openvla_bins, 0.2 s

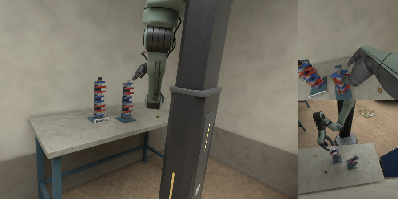R -113 -165 1288, -64 77 7, -16 -23 96, 24, tips 20 26 149, 20 87 150, 8 52 89, -14 48 80. Base. Camera 1205, 9 -97 -21

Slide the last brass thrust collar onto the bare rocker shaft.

143 126 130 128 128 128 52 128 128 128 128 128 128 128 128 128 128 128 128 128 128 128
